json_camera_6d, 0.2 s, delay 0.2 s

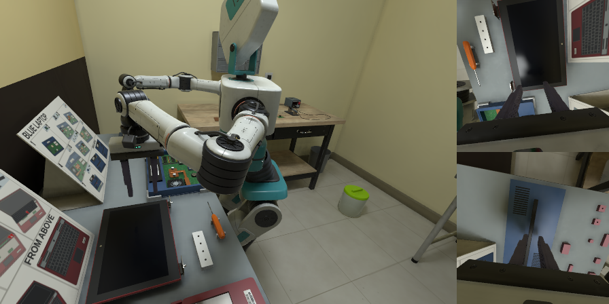R -489 -100 1112, -7 89 45, 93 -11 36, 27. L -253 112 635, -8 89 45, -93 9 -35, 57. Base. Camera 512, 9 -89 -45
{"right": {"position": [-0.489, -0.100, 1.112], "rotation": [-0.370, -0.440, 0.818, 0.926, -0.107, 0.362], "gripper": 0.027}, "left": {"position": [-0.253, 0.112, 0.635], "rotation": [0.350, 0.444, -0.825, -0.933, 0.092, -0.347], "gripper": 0.057}, "base": [0.000, 0.000, 0.000]}

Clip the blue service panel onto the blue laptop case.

{"right": {"position": [-0.495, -0.097, 1.109], "rotation": [-0.352, -0.444, 0.824, 0.932, -0.084, 0.353], "gripper": 0.027}, "left": {"position": [-0.239, 0.134, 0.572], "rotation": [0.352, 0.437, -0.828, -0.933, 0.092, -0.348], "gripper": 0.057}, "base": [0.000, 0.000, 0.000]}
